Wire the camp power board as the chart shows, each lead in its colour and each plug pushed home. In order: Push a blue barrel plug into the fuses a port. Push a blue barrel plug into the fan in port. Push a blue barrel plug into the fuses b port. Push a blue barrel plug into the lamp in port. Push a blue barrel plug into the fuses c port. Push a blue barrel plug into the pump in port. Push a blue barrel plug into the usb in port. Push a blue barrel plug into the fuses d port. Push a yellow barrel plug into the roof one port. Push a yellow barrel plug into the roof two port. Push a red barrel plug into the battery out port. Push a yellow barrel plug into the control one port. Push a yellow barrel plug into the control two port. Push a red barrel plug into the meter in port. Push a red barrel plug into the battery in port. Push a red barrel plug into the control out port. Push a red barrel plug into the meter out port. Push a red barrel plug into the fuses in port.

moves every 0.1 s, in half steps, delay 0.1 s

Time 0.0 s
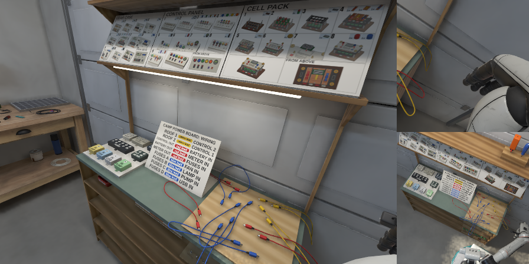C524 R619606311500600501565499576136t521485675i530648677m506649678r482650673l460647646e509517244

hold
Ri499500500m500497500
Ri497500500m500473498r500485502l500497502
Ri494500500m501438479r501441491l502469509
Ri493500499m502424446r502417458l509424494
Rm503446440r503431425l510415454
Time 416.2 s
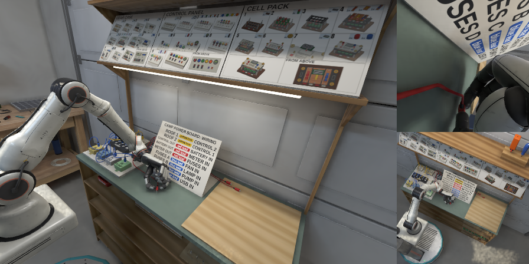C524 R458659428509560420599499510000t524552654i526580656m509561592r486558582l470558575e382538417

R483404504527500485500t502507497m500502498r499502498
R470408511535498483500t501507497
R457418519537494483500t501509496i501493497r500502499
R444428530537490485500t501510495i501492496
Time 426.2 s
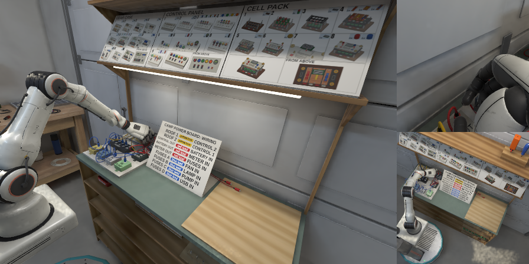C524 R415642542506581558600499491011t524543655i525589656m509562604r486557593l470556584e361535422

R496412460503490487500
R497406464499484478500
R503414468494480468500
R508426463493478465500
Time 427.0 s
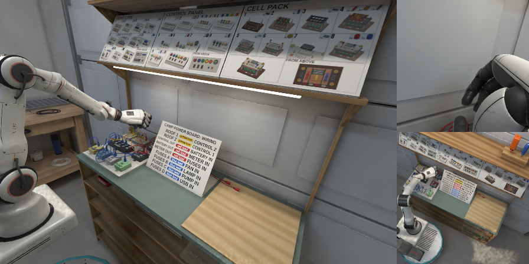C524 R419611524524579556590460518009t525544655i525589656m509562605r486557594l470556584e355520396

R524462437488484466500
R524464437490484465500
R525464434490486465500
R523464435488488466500
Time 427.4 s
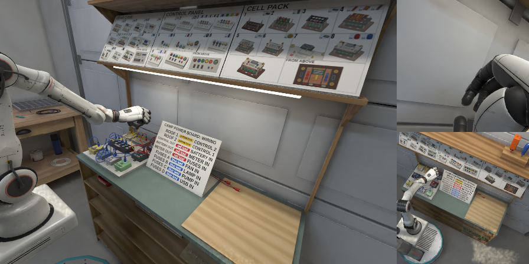C524 R425602511539575553572439533009t525545655i525589656m509562605r486557594l470556584e353517382

R523464435488488466500
R524466437488488466500
R526466436488488466500
R525466434490490465500
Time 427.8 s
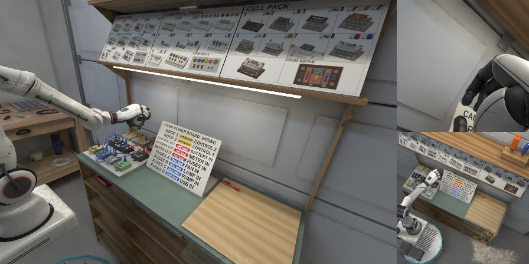C524 R431594497553568551551426545009t525545655i525589656m509562605r486557594l470556584e349516370

R525464434490492467500
R529464441488494468500
R534466446486496466500
R542466453484496467500
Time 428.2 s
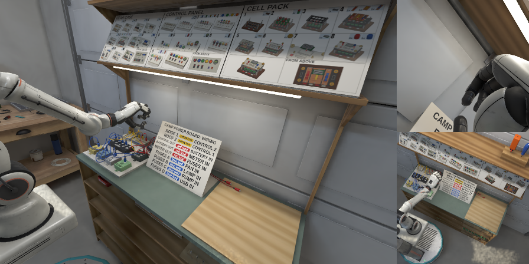C524 R438586483566556549527421554009t525545655i525589656m509562605r486557594l470556584e343516360

R545466456484496467500
R544466454484498467500
R542468451484498467500
R538470452483498471500
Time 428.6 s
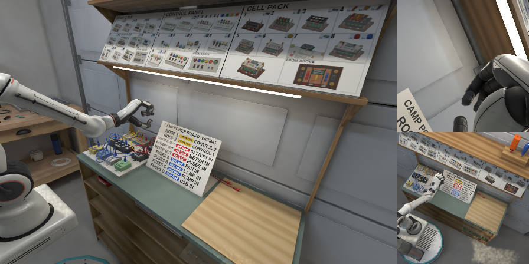C524 R448578473578543545505424565009t525545655i525589656m509562605r486557594l470556584e339517358

R532476455484500477500
R520486472490502486500
hold
hold
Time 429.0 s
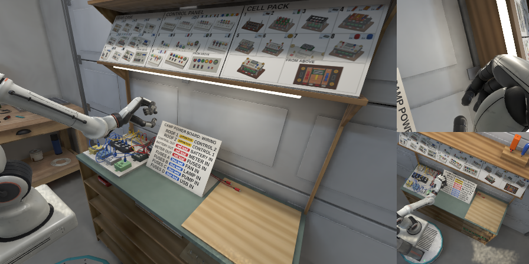C524 R454573465584535542494430572009t525545655i525589656m509562605r486557594l470556584e335518358

R500498500
R503498495500500500500
R514494474492500492500
R527490452483500481500
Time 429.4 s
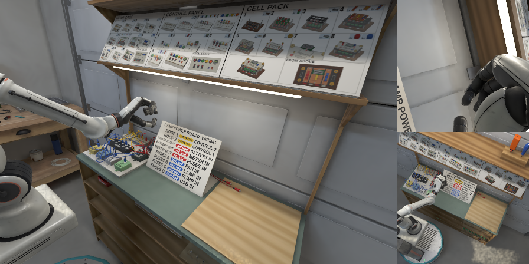C524 R454573465584535541493431572009t525545655i525589656m509562605r486557594l470556584e335518358

R532494439478500477500
R536504436474502478500
R542512444471500480500
R552518459470498485500
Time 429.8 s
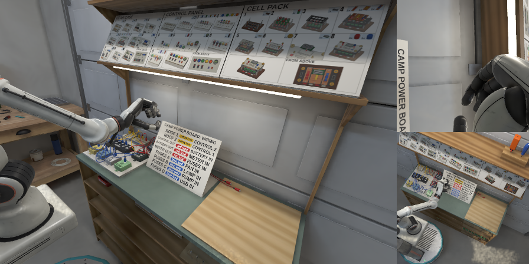C524 R462572451590526536482447583009t525545655i525589656m509562605r486557594l470556584e331518360

R562522468468494487500
R566522476468492487500
R570524477468490487500
R570522477468490487500
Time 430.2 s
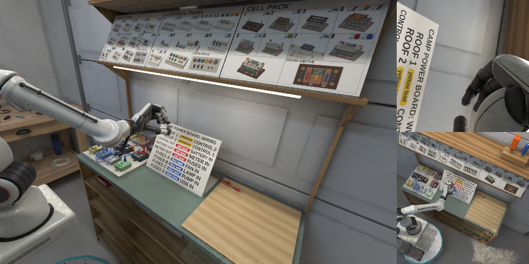C524 R476577445591524535472471592009t525545655i525589656m509562605r486557594l470556584e340516366

R570522477468488487500
R569522477468486487500
R568522475466486486500
R568522475466484486500
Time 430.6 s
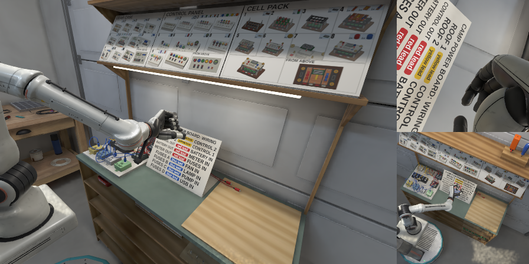C524 R492582440589523539461498592009t525545655i525589656m509562605r486557594l470556584e356516370

R568520475466484488500
R568520475466484488500
R567520478466482486500
R567520478465482484500
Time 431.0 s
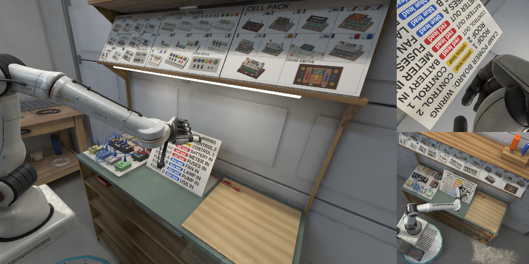C524 R507587436586524545450527582009t525545655i525589656m509562605r486557594l470556584e372519371

R566520476465484484500
R564520476463482484500
R565518478463482484500
R565518480463484484500
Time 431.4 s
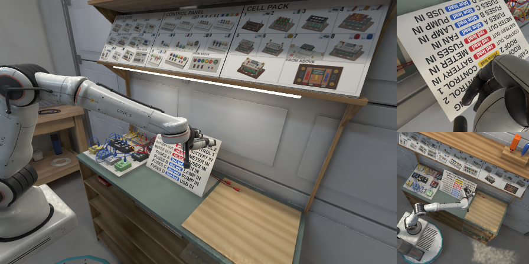C524 R522592431582526551444554563009t525545655i525589656m509562605r486557594l470556584e386524372

R565518480461484483500
R563518481461484483500
R561516481461486483500
R560514483463488484500
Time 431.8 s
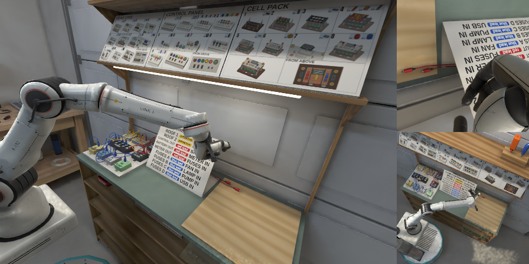C524 R536597427578531554446576536009t525545655i525589656m509562605r486557594l470556584e400532373

R550510486470490487500
R538510489477494489500
R517504496486498493500
R502496501
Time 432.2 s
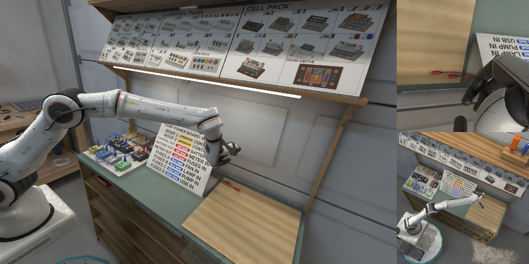C524 R547601423577535554451586514009t525545655i525589656m509562605r486557594l470556584e409540376

hold
hold
R496498501
hold
R494498501
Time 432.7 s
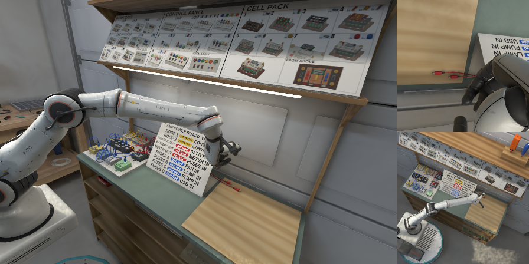C524 R547601424577535553452586514009t525545655i525589656m509562605r486557594l470556584e409540376

R493498504
hold
hold
hold
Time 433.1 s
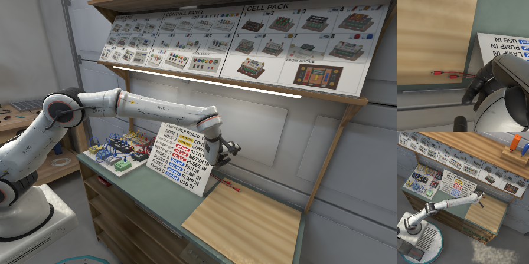C524 R547601424577535553452586514009t525545655i525589656m509562605r486557594l470556584e409540377

R504502499507512504500
R512508499516526508500
R518514500524536513500
R520516499527542516500
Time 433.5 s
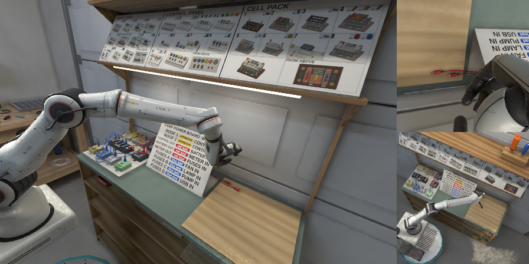C524 R549602424581535547450584523009t525545655i525589656m509562605r486557594l470556584e409540377

R523514501529544518500
R525514500531544517500
R525516500531544517500
R526514498532544515500
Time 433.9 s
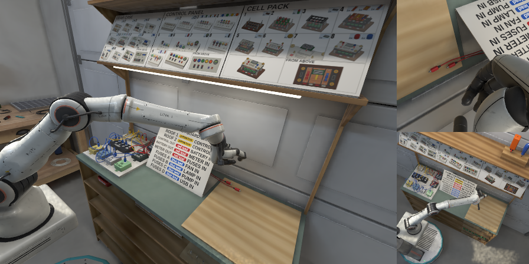C524 R555606423588539527453568556009t525545655i525589656m509562605r486557594l470556584e412543377

R527512500532542515500
R526512498535542516500
R524512498535540516500
R524512496532538515500
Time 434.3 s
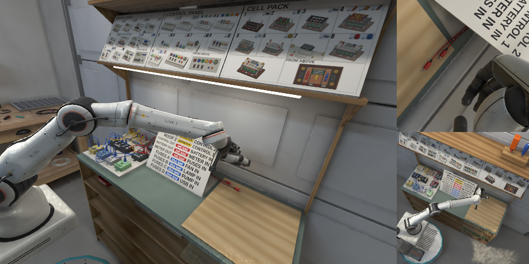C524 R561610422588548508469544584009t525545655i525589656m509562605r486557594l470556584e416547378

R522510497528532512500
R516506498522524507500
R508500498513514503500
hold
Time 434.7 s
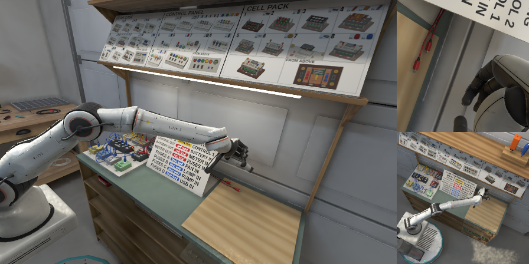C524 R566614421583556498488522597009t525545655i525589656m509562605r486557594l470556584e419551378

hold
hold
hold
R516512517507502496500t500498500i500502500
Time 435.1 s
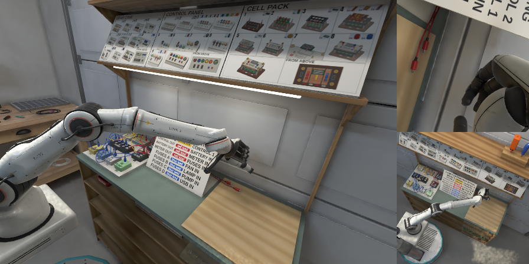C524 R567614421582557497489521597009t525545655i525589656m509562605r486557594l470556584e419551378

R535530535515504492500
R549552548518506489500
R546562553520510489500
R511578545518512498500
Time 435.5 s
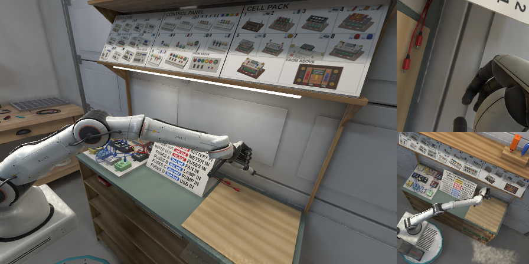C524 R574620428584554499493512599012t524543655i525591657m509562605r486557594l470556584e424559380

R474586529514514505500
R453586518513516509500
R450586514509518512500
R461582509505516511500
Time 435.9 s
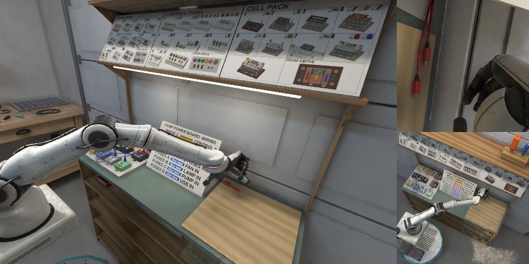C524 R571639435582557496504500600012t524543655i525591657m509562606r486557594l470556584e425562384

R473574507502512510500
R484558504
R492538502499502504500
R496518499
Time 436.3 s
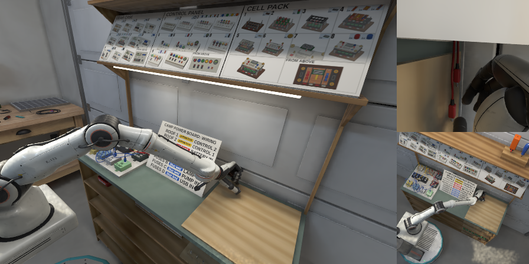C524 R565656436577563490514498599012t524543655i525591657m509562606r486557594l470556584e426564387

hold
hold
R498498500
hold
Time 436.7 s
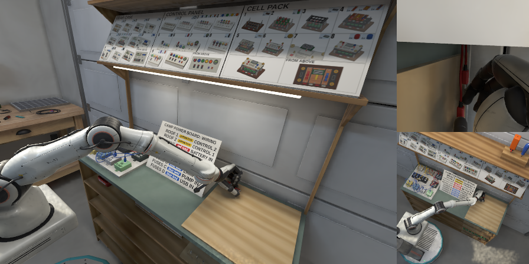C524 R565659436576564490514499599012t524543654i525591657m509562606r486557594l470556584e426565387

Rt501504500i500497500
Rt500506500i500495500
Ri500495500
Ri500495500
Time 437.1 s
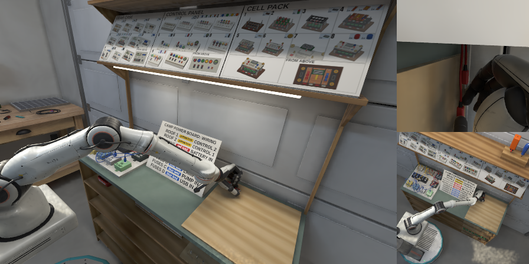C524 R565659436576564490514499599008t524546655i525589657m509562605r486557594l470556584e426565387

Ri500495500
Rt501502500i501495500
Rt501503500i501494500
Rt500503500i501494500
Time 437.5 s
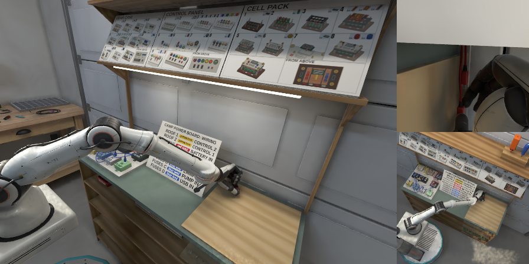C524 R565659436576564490514499599003t524549655i525584657m509562605r486557594l470556584e426565387

Rt500504500i501494499
Rt500502499i500497498r500500499
Rt501506496i501493495m500500496r500500496l500500497
Rt502511494i502489494l501501496
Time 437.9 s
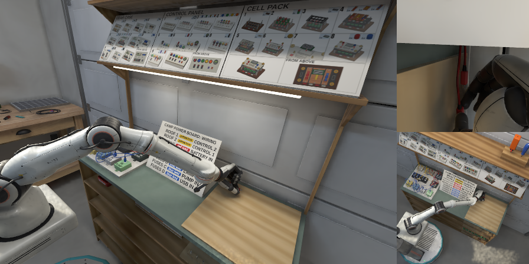C524 R565658436576564490514499599000t524551655i526581657m509562605r486557594l470556584e426565387

Rt502511494i502489494m500500495r500500496
Rt501508496i501493497m500500495r500500496l501501496
Rt502510496i502492497r500500496
Rt501508496i501493497m500500496r500501496l500501497
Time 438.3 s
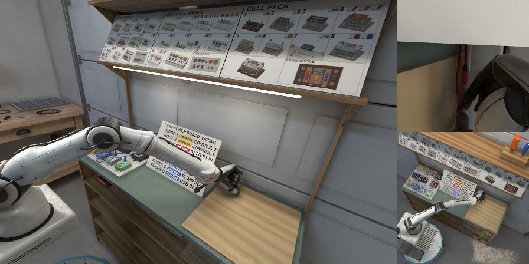C524 R565659436576564490514499599000t524551654i526579656m509562599r486557588l470557580e426565387

Rt502510496i501492497m500500496r499501496l500501497
R498494499t502511495i501490495m500500496r499501496l500501497
R498474499501500498500t502512494i502489495m500500496r500501496l500501497
R498446499501498496500t502510495i502491496m500500496r500501497l500501497
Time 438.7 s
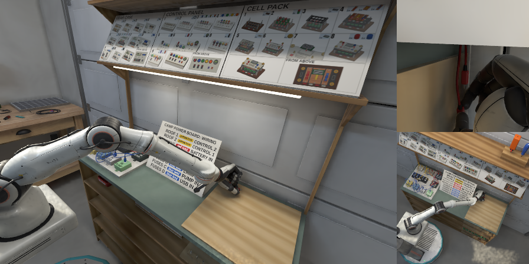C524 R565658436576564490514499599000t524551654i526579656m509562594r486558583l469558575e426565387

R492416492501496494500t502509496i501492497m500501497r500502498
R486396485501494494500t502508496i501494497m500502497r499502498
R479388472501492494500t502507497i501495498
R473390463499490496500t502508496i501494497r499502499
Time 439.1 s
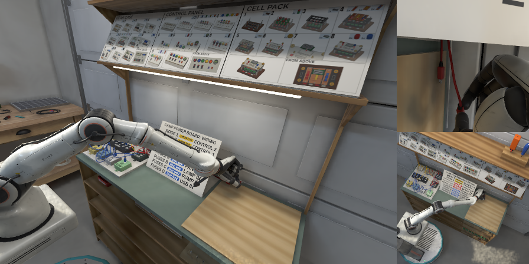C524 R564642435579560493511498599000t524551654i526579656m509563590r486560580l469559573e421556385

R466394455498488499500t502509495i502492496
R461396448496488499500t502511495i502491496
R457400442494490499500t502512494i502490495
R455404441494490501500
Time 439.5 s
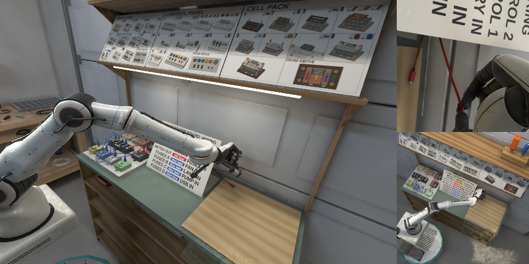C524 R558619425582557499502499600000t524551654i527579656m509564589r485561579l469559572e411542378

R452406438492492502500t502512494
R449408436490494502500
R447410435488494503500
R444412431486496503500
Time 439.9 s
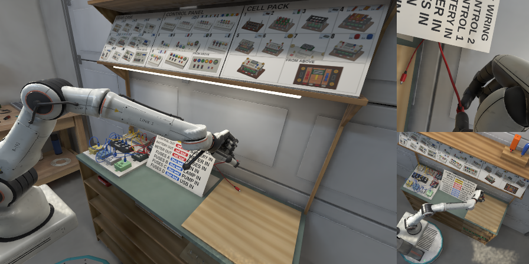C524 R548598412582557501496505600000t524552654i527579656m509564589r485561579l469559572e399531372

R442416432484498504500
R440418432483498504500
R437422429481500505500
R435426429481502507500
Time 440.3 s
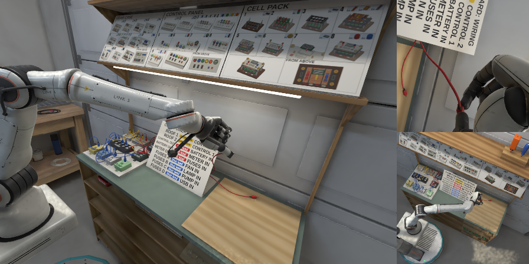C524 R536580397582557498492515599000t524552654i527579656m509564589r485561579l469559572e386524368

R431430428481504507500
R431432428479506507500
R431432428477508508500
R431434428477510508500
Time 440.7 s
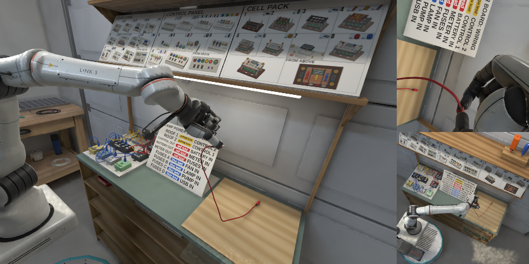C524 R521565381580558488493529596000t524552654i527579656m509564589r485561579l469559572e372519367

R429434429477510508500
R430436431477512508500
R434438434477514508500
R440444438479516507500
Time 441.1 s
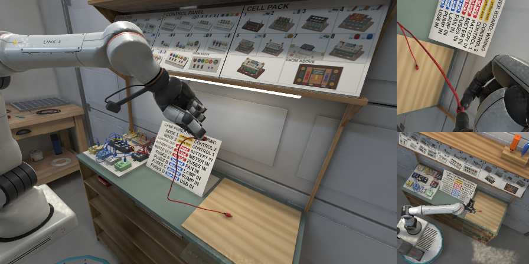C524 R506551365577558473498544590000t524552654i527579656m509564589r485561579l469559572e361517367

R450452446481514505500
R461464460484512504500
R478480479
R494492493497504503500t503512494
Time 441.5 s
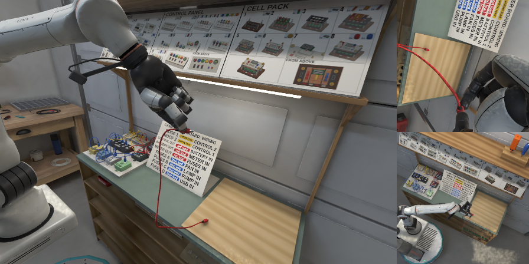C524 R495541352572556459504555583000t524552654i527579656m509564589r485561579l469559572e354516368

Rt503511495i501492496
Rt503507497i500495499l500500499
Rt503506497i500497499
hold
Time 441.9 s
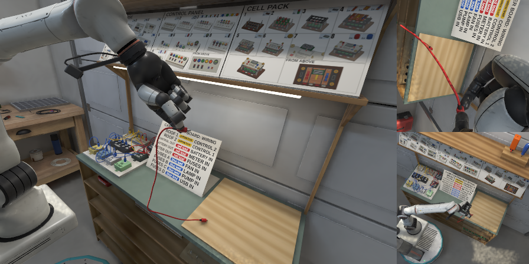C524 R495540351571556457505556582000t525551654i526579656m509564589r485561579l469559572e355516368

Rt501506497l501500500
R500500500
hold
hold
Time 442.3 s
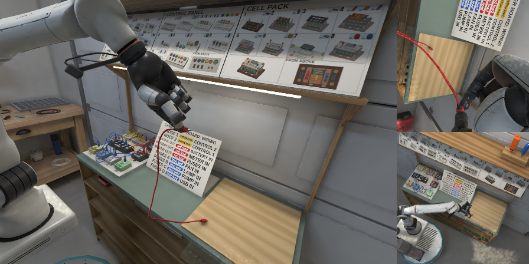C524 R495540351571556457505556582000t526552654i526580657m509564589r485561579l468559572e355516368

hold
hold
hold
hold
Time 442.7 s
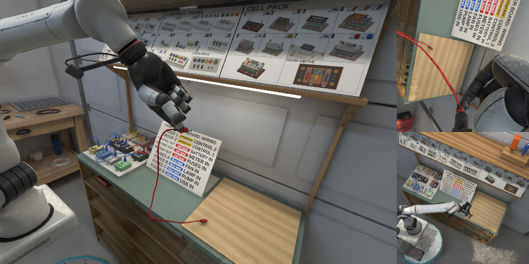C524 R495541351571556457505556582000t526552654i526580657m509564589r485561579l468559572e355516368

hold
hold
hold
hold
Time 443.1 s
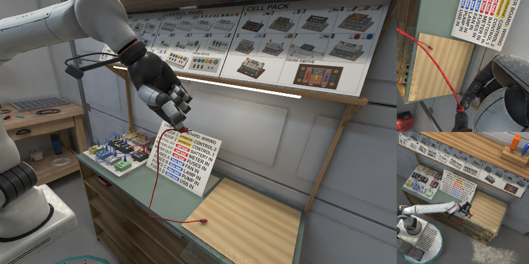C524 R495541351571556457505556582000t526552654i526580657m509564589r485561579l468559572e355516368

hold
hold
R483514514500496502500
R466530531499494506500i501494497
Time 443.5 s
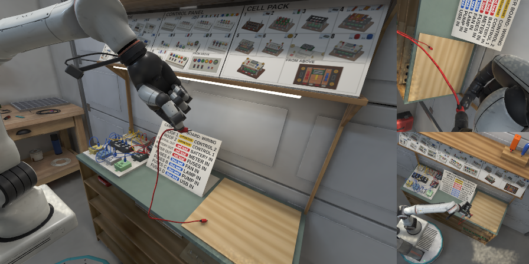C524 R495541351571556457505556582000t526552654i526580657m509564589r485561579l468559572e355516368

R450542547499490513500
R440552558498486517500t500508497i501492496
R435558561495480522500t500507497i501493497
R431560564492476527500t501508496i502492496
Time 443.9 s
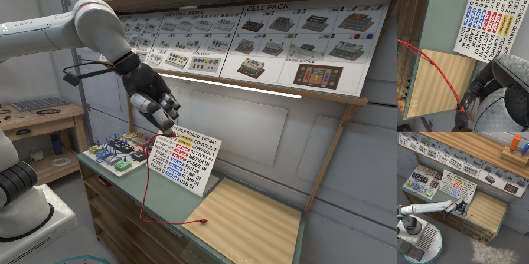C524 R485550361569561462495558582000t525552654i526580657m509564589r485561579l468559572e347516369

R430560566491474529500t502510495i502490495
R428558567491472529500t502511495i502489494
R428554567490470527500t502513494i502488493
R428550567488468528500t502514493i503486492
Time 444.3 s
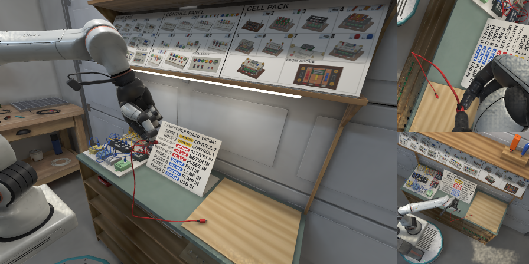C524 R469564375564570469469561573000t525552654i526580657m509564589r485561579l468559572e341516368

R428546569488466528500
R428542569488464526500
R428538567487462524500
R428536567485460522500
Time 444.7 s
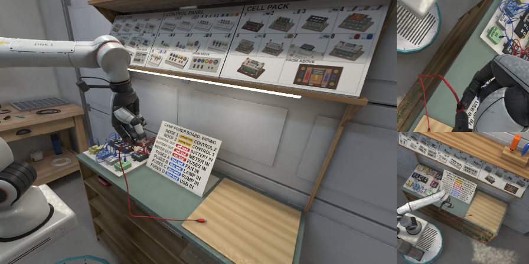C524 R453574390559578477442560554000t525552654i527580657m509564589r485561579l468559572e338517366

R432534566485460522500
R432532566485460522500
R433532564482458521500
R435530561482458519500
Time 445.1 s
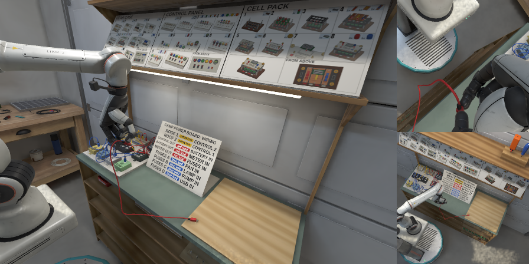C524 R436582405553583484421556525000t525552654i527580657m509564589r485561579l468559572e340517363

R437530561480458519500
R437530561480456517500
R439530562479456515500
R441528562477456514500
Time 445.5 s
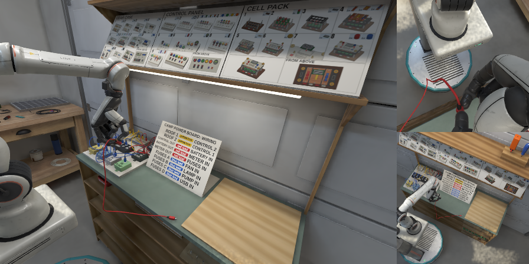C524 R421589418549586487413548489000t525552654i527580657m509564589r485561579l468559572e345516365

R444530565477456514500
R447530570476456512500
R453532577476458510500
R459534584475458508500
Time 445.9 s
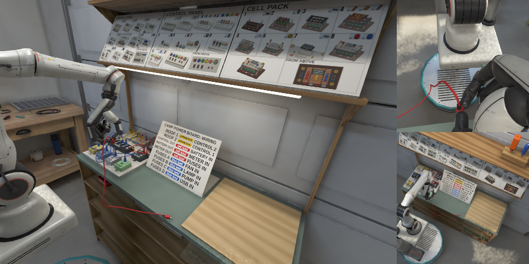C524 R409596432546588487419535452000t525552654i527580657m509564589r485561579l468559572e352516373

R468534590477462506500
R478532596478464503500
R491530597482468500500
R501530598485474497500
